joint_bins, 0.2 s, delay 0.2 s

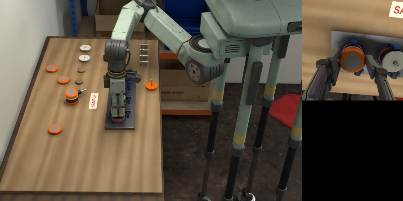R joints 62 108 -74 131 -66 90 -104, 561 44 880, 0 0 -100, -9 -100 0, 49. Torso joints 574. Base. Camera 718 1360 1932, -17 -77 -61, -98 19 2

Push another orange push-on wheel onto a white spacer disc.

128 128 129 128 129 128 128 125 128 128 128 128
